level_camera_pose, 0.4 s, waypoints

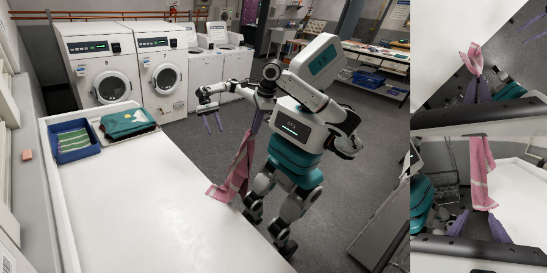R 96 663 1017, 34 57 -75, -94 14 -31, 59. L 232 473 747, -4 100 8, -1 -8 100, 7. Base. Camera 1731, 3 57 82, 100 -6 0
R524666504534557425406514469059 L558618437496600508499492600007 B500500500

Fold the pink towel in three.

L559618439498600507520494598007
